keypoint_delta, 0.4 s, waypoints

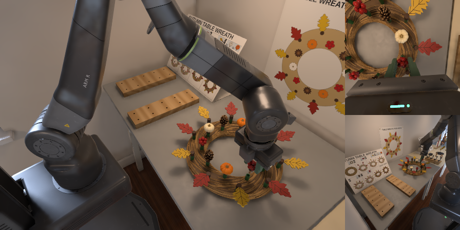R 212 509 341, 15 98 9, 52 0 -86, 29. Base. Camera 618, -2 67 74, 100 3 0

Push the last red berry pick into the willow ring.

R499503501516500475486499524 B500500500
